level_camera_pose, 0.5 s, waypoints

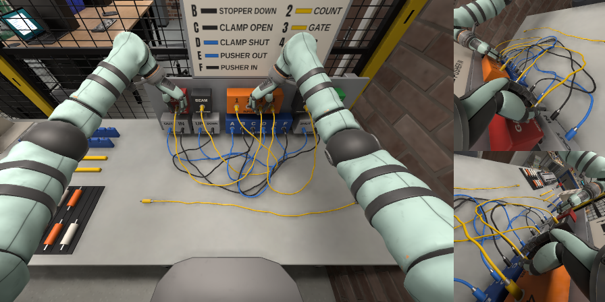R 119 377 482, 14 99 9, -99 15 -7, 6, tips 15 30 104, 21 48 105, 5 49 105. L -180 377 481, -15 98 9, -99 -16 6, 6, tips 14 -31 105, 20 -49 105, 6 -50 106. Base. Head 0 45. Camera 552, 0 78 62, 100 0 0
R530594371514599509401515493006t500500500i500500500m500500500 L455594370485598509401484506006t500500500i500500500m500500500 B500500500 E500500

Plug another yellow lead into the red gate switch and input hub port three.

R531594373514598513401515493000t500516494i498492497m500492496 L454595373485598512401484505000t501480492i498510496m499511495
